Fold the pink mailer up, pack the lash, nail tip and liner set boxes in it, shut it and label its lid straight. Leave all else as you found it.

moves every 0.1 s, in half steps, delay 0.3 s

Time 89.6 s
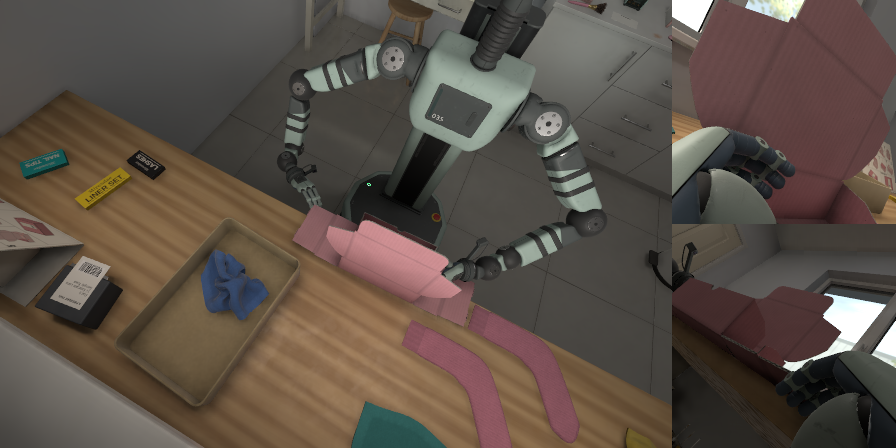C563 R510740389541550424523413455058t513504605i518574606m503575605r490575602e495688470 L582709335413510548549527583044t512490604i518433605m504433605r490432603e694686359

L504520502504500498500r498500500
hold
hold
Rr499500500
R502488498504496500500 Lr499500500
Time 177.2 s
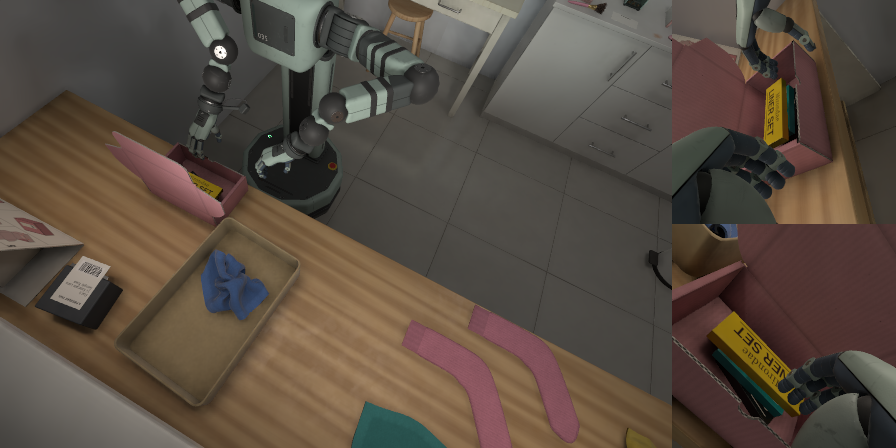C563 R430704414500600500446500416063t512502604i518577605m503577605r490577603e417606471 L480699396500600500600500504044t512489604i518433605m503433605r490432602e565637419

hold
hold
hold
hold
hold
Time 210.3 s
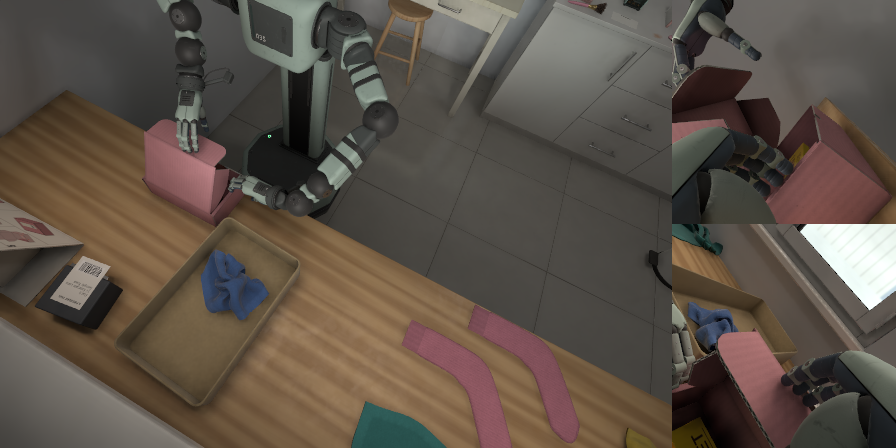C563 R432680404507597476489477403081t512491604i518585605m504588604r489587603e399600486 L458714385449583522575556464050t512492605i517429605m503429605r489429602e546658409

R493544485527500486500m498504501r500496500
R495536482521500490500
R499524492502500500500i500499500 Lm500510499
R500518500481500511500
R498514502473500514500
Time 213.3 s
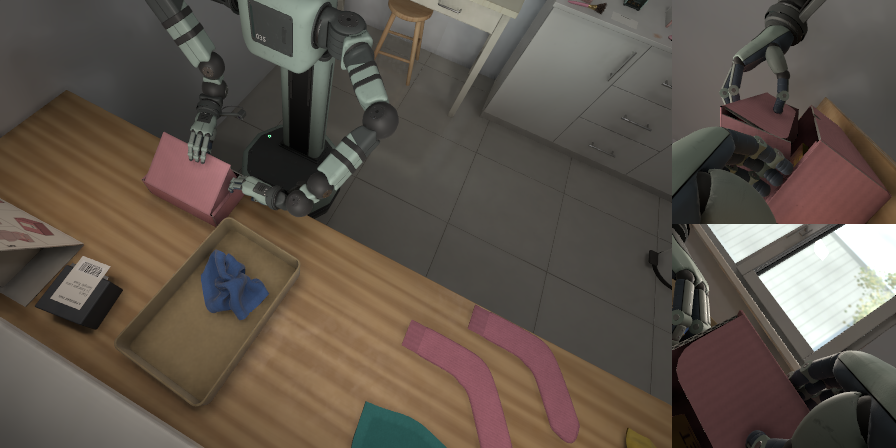C563 R430698401485573433501433426038t516523603i518575606m503572605r489580603e405619466 L458714385449583522575556465050t512492605i517429605m503429605r489429602e546658409

R501520508502500498500t495476500i500498499m500504500r500497500
R500512506517500491500t495472498i500502499m500507500r500501500
R496506506527500488500t497476497i500507500m500509500r500506500
R496504506531500484500t498483497i500507500
R498504506534500483500t501500501i500505500m500503500e510448527
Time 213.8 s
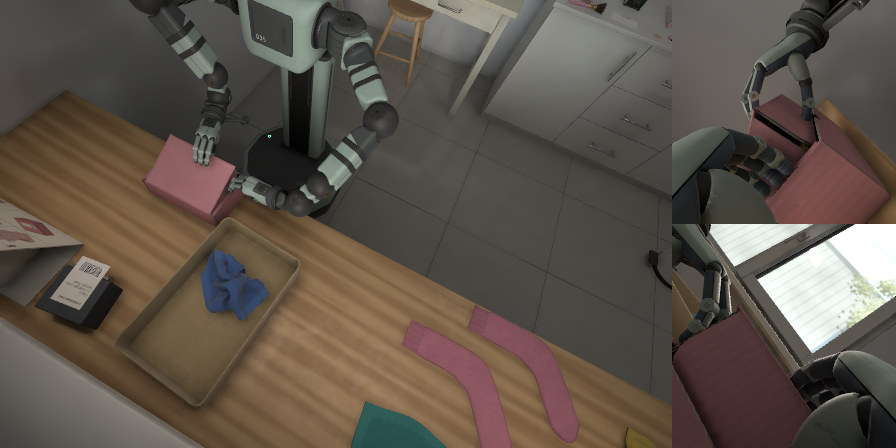C563 R431704403485573434501433426061t512501604i518575605m503574605r490576602e405625463 L458714385449583522575556464050t512492605i517429605m503429605r489429602e546658409

R498504506534500483500t503507502i500504500m500503500r500504500
R500506506531500484500t503506503i500505500m500505500r500505500
R501510508523500488500m500505500r500505500
R503514512515500493500
R505518516510500497500
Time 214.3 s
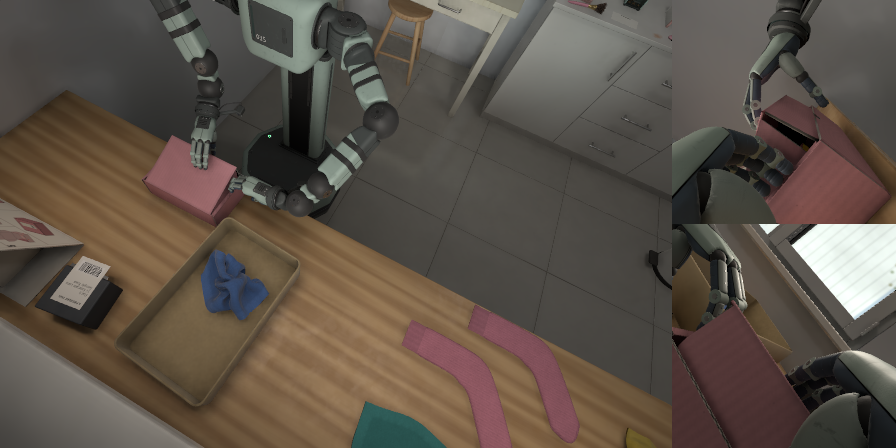C563 R431706405497590457492457410080t512493604i518587605m503584605r489583602e407612470 L458714385449583522575556464050t512492605i517429605m503429605r489429602e546658409

R507520519508500497500i500498501
R507522519506500496500i500496501
R505522514506500496500m501496501
R503522510506500496500i500496501m501495501
R503524508506500496500i500498501
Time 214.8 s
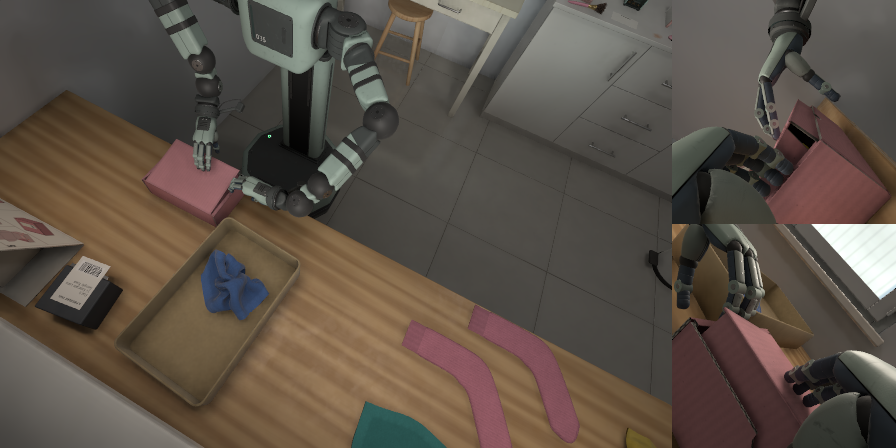C563 R432710409501594466490466406081t513493604i517589604m503590605r489586602e406613470 L458714385448583522575556464050t512492605i517429605m503429605r489429602e546658409

R503516508m500496500 L502508502
R502488506504500498500 L508494499
R500464504i501500500m500494501 L517478493
R500446502m500497501 L529460488m501506499
R502450504m500501500 L533454487m500495500
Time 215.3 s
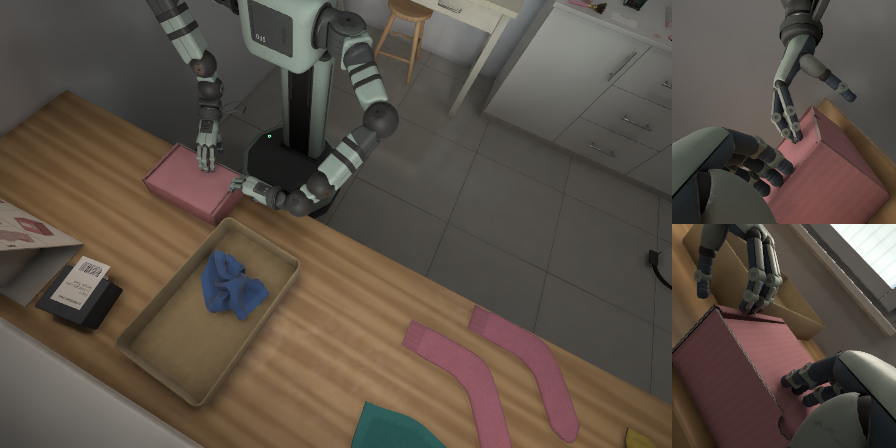C563 R433713411503595470489471405081t513493604i517585606m504587605r489586602e405614469 L459713385449583523575555465049t512492605i517429605m503431606r489429602e547658409

R500470502i500501500 L523472494m500492500
hold
R498500500
L498498502
R498488504 L500486504
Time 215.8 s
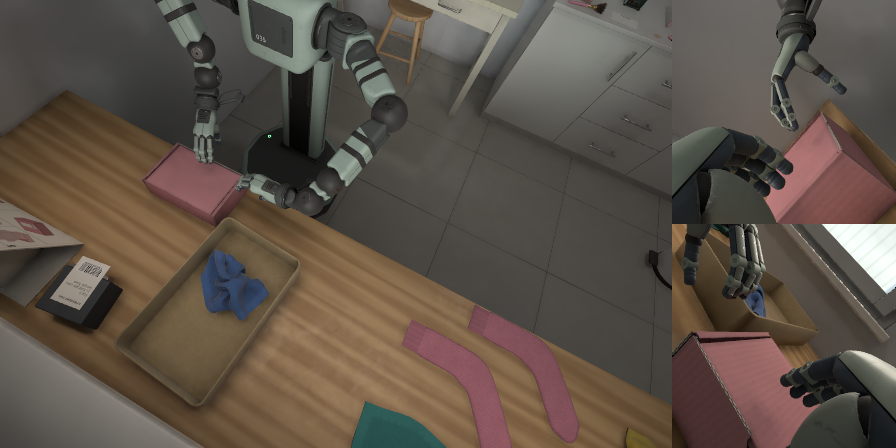C563 R433704411503596471489471405080t513493604i518586605m504585605r489586602e405607474 L465706382450584522576555465049t512492605i517429605m504431605r489429602e551653410

R495456508500496502500 L502456504
R482436519502492502500 L505434506500498498500
R457448541506484502500 L515436513499492492500
R433472559510476505500 L528456520497488484500
R422490566512472505500 L542476525496482476500
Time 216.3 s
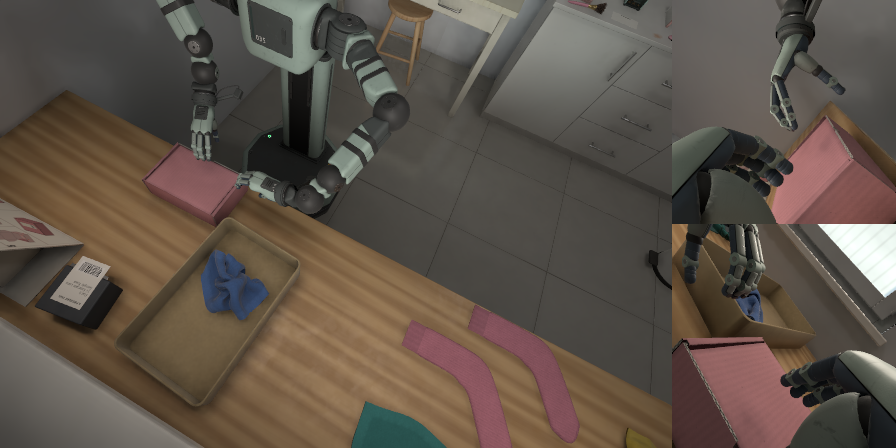C563 R432697412503596471492472404080t513493604i518585606m504585605r489586602e403602481 L466699382451584522577554465049t512492605i517429605m504430605r489429602e553649411

R420496570512470505500e398522600 L550488530494478471500
R422498570512470505500e411528605 L554494532494476473500e555484539
R422498570512470505500 L554496530494478473500
R420500570511470507500 L554498528496478474500
R420498570511468507500 L550498528496478474500
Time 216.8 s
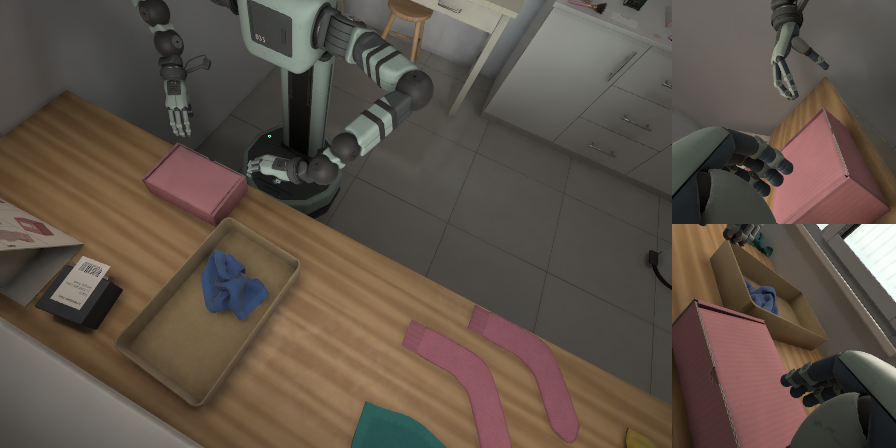C563 R412693429505598482517482403080t513493604i518585606m504585605r489586602e378603507 L477693388466593511591536478049t512492605i517429605m504430605r489429602e567640420

R420500570513468507500 L550498530496478472500
R420500570513470507500 L550498530496478472500
R420500570513470507500 L550498530496478474500
R431498563512474505500 L544498526496482478500
R461498537508486503500 L527498514497490486500
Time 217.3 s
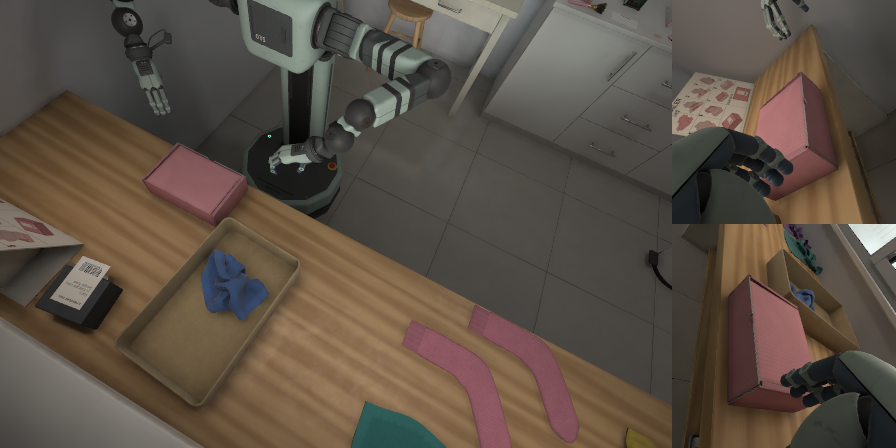C563 R391693448502600494545494411080t513493604i518585606m504585605r489586602e370609531 L492693396489599502599511497049t512492605i517429605m504430605r489429602e577639429

R487498511
R498500500502500502500
hold
B501500502
B505500512
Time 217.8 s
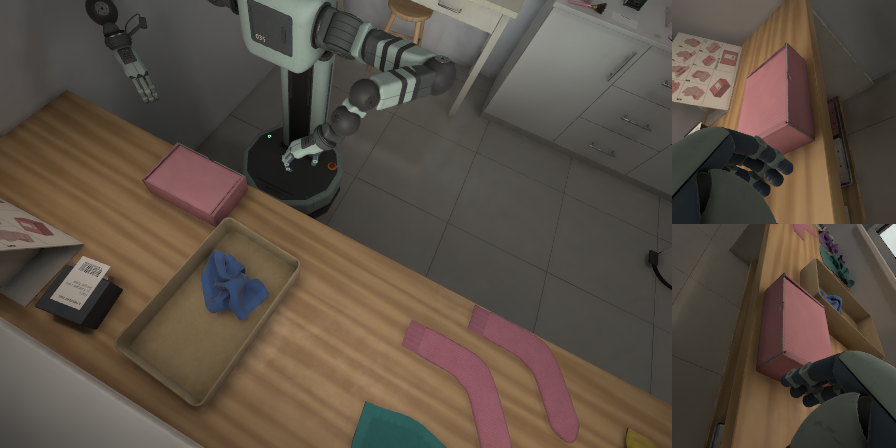C563 R381693456501600500555500417080t513493604i518585606m504585605r489586602e371609536 L498693398500600500600500506049t512492605i517429605m504430605r489429602e580640432

L500498502 B512500527
B520501544
B526502557
B530502565
B531502568
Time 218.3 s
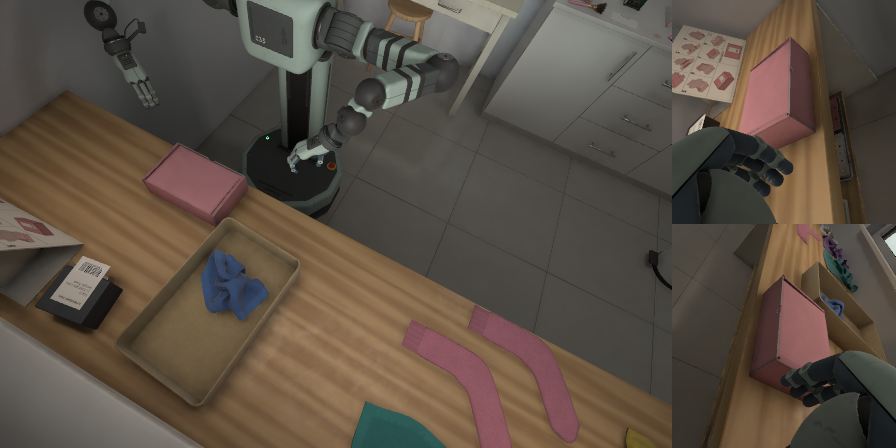C563 R384693445500600500561500421080t513493604i518585606m504585605r489586602e368609523 L505693396500600500599500513049t512492605i517429605m504430605r489429602e584639435

B530502567
B527502561
B522501551
B516501536
B508500519
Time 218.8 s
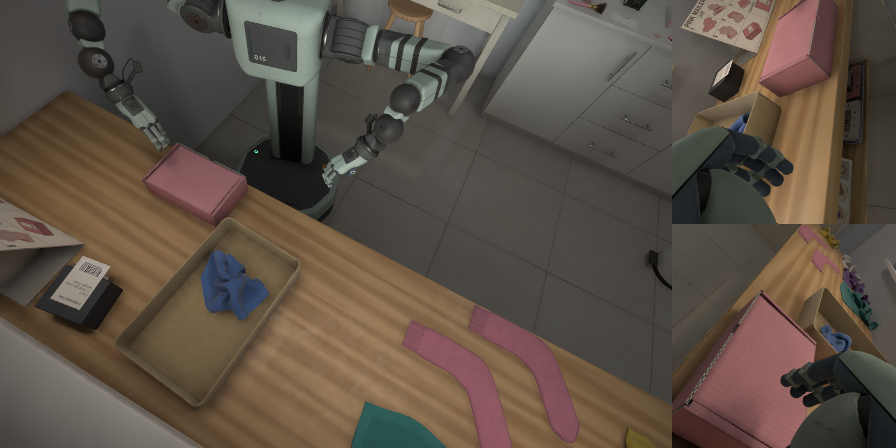C563 R400693407500600500578500438080t513493604i518585606m504585605r489586602e365608480 L529693389500600500593500537049t512492605i517429605m504430605r489429602e596640446

hold
hold
hold
hold
hold
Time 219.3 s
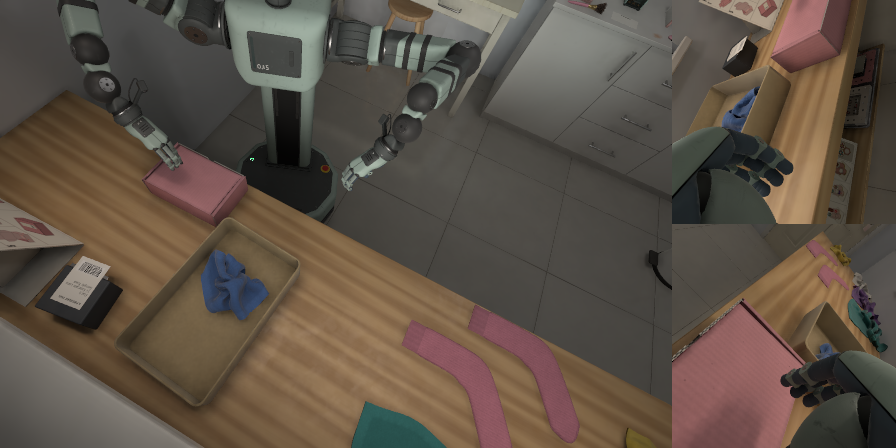C563 R406693399500600500583500444080t513493604i518585606m504585605r489586602e366608468 L536693389500600500590500543049t512492605i517429605m504430605r489429602e600640451

hold
hold
hold
hold
Rt500499500i500502499m500501500r500492501
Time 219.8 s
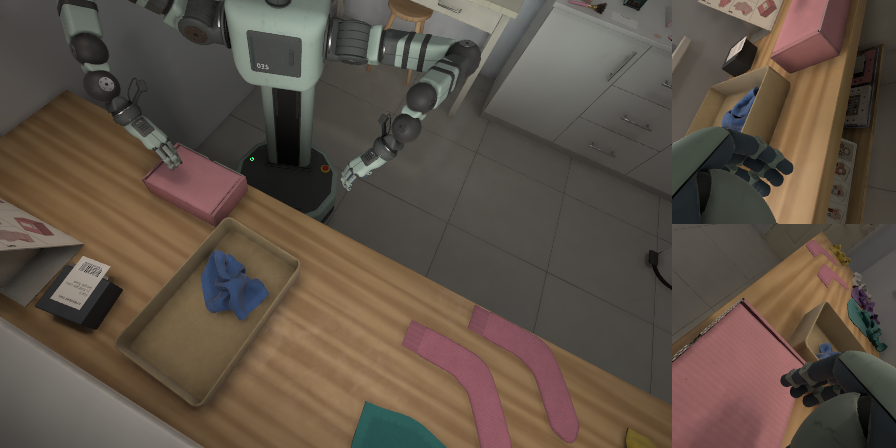C563 R406693398500600500583500444080t513493604i518585606m504585605r489586602e366609468 L536693389500600500590500543049t512492605i517429605m504430605r489429602e599640450

Rt500498500i501503499m501502500r500466494
Rt500497499i502504499m501504500r501451474
Rr502458458
Rr502479459
Rm501501500r501495476
hold
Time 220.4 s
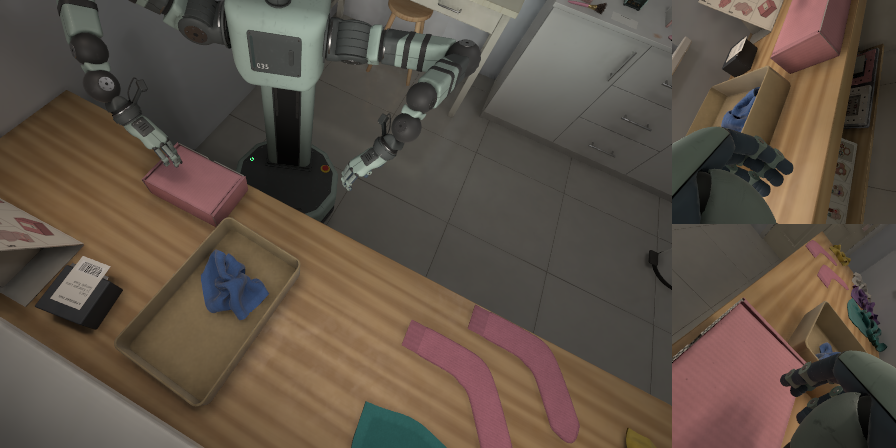C563 R406693398500600500583500444081t513491604i519587605m505588605r490545589e366609468 L536693389500600500590500543049t512492605i517429605m504430605r489429602e599640450

Rt500502501
R491500489494506496500t500509501i500497501m500496500r500500499
R479500468485516487500t500512501i500493501m500493500
R468498453480524480500t500514501i500490501m500490500
R464500451480526480500t500512500i500489500m500489500
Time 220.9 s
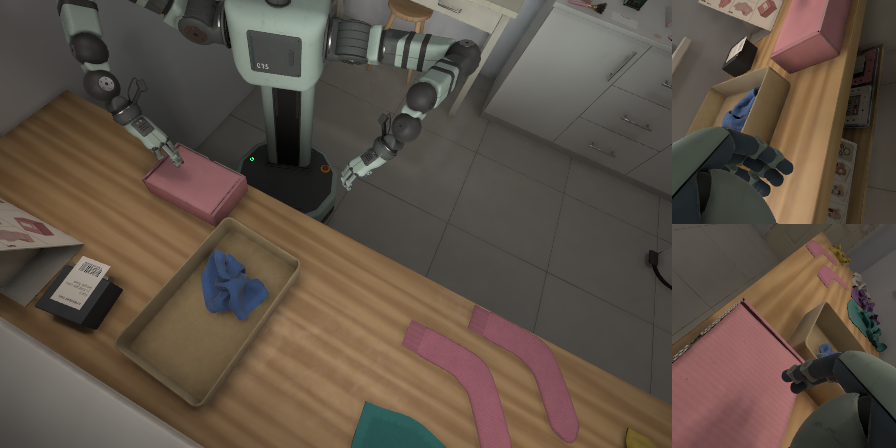C563 R406693398501600500582499443081t513490603i520589604m506589605r492534556e365609468 L536693389500600500590500543049t512492605i517429605m504430605r489429602e599640450

R466500451480526480500t499512500i500490500m500488500
R470500451478526480500t500512500i500489500m500488500
R470500451478526480500t500507500i500489500m500488500
R468500451478526480500t500506500i500489500m500489500
R470500451480526480500i500496500m500495500
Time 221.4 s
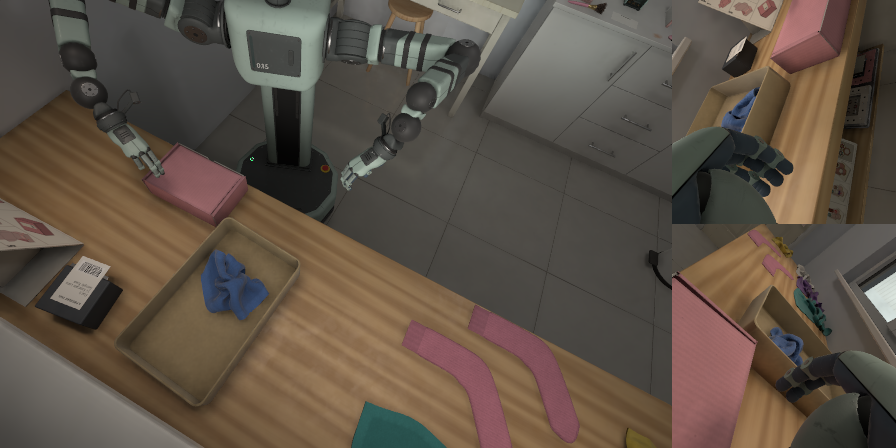C563 R398693385516597481566475429053t513509605i520574605m505574605r492534556e357623472 L536693389500600500590500543049t512492605i517429605m504430605r489429602e599640450

R470500451480526480500t500503500i500495500m500495500
R470500451478526480500t500503499m500497499
R470500451478526480500t501518496i499489498m500490497r500500498
R470500451478526480500t500501500i500498500m500499500r500499500
R470500451478526480500i500501500r500500501
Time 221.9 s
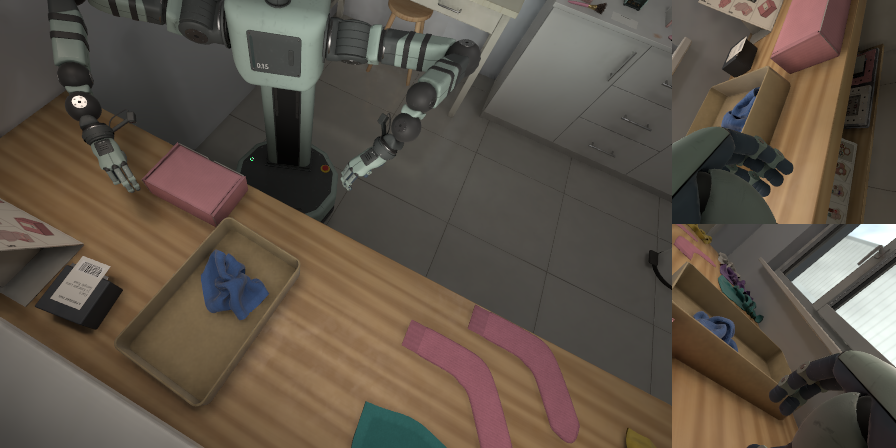C563 R390693370525587458541451423033t513517605i520563606m505562605r492534556e353636471 L536693389500600500590500543049t512492605i517429605m504430605r489429602e599640450

R472500452478526480500r500500501
R472500452478526480500
R472502452480526480500
R474502452480524480500
R474502452478524480500
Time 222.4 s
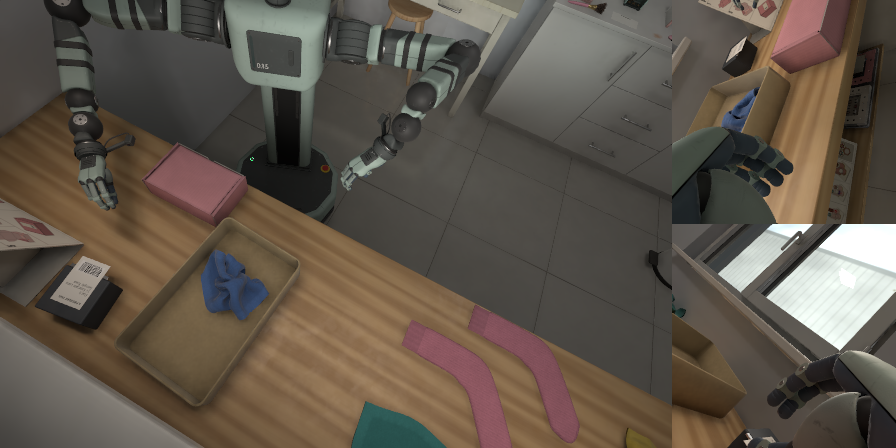C563 R382693356527571435512431429029t513519604i520560605m505560605r492534556e354643461 L536693389500600500590500543049t512492605i517429605m504430605r489429602e599640450

R474502452478526480500
R481502464483520487500
R491500485493510493500
R498496500
hold
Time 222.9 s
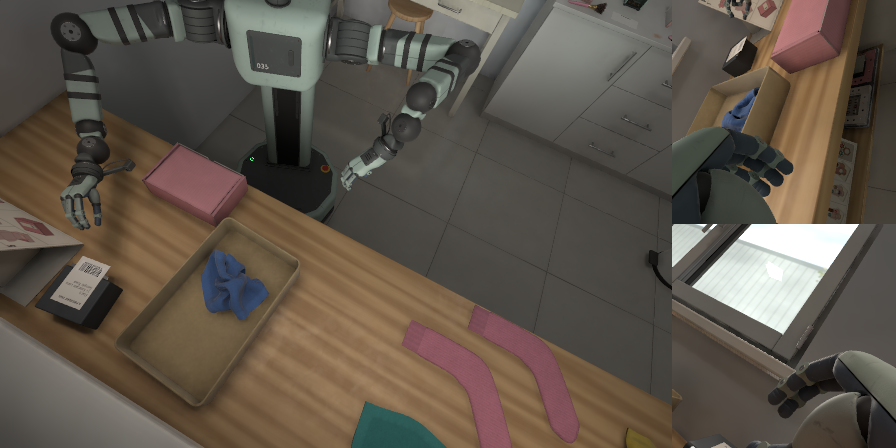C563 R374694341521552418483419444030t513518604i520561605m505560605r492534556e359652446 L536693389500600500590500543049t512492605i517429605m504430605r489429602e599640450

hold
hold
hold
R502500502
R504498502
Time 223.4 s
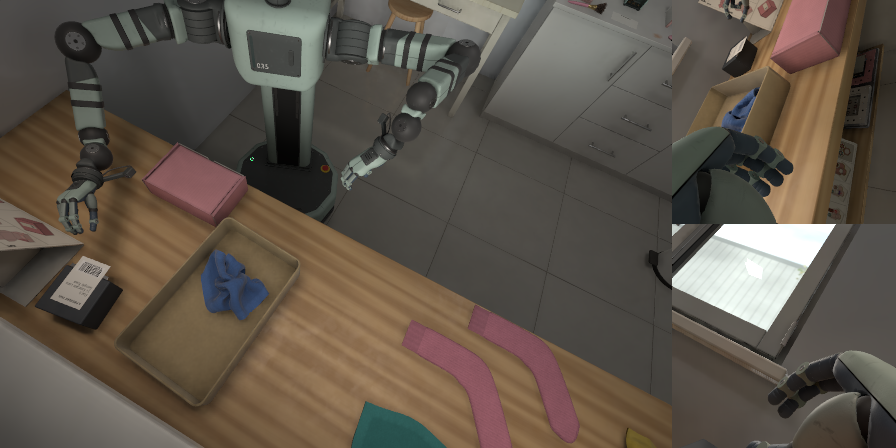C563 R373693341520551416481418446030t513518604i520561605m505560605r492534556e359652446 L536693389500600500590500543049t512492605i517429605m504430605r489429602e599640450

hold
hold
R500504502t500501500
R500526498t500502500i500499500m500499500
R499552492t500506499i500497499m500497499r500500499
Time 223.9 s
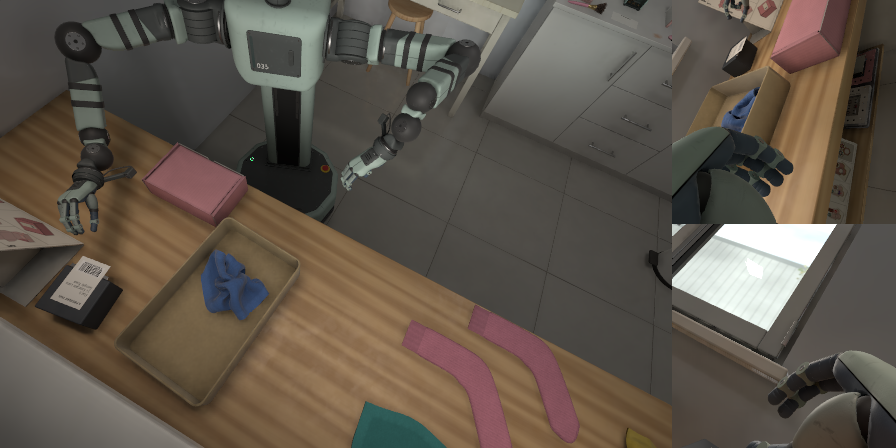C563 R374693340520551416481418446030t513518604i520561605m505560605r492534556e359652446 L536693389500600500590500543049t512492605i517429605m504430605r489429602e599640450

R499564490500502500500t500501500i500499500m500499500r500500499
R499562490t500502500i500499500m500499500
R499548490t500498501r500500501
R499532486r500500501
R502516480
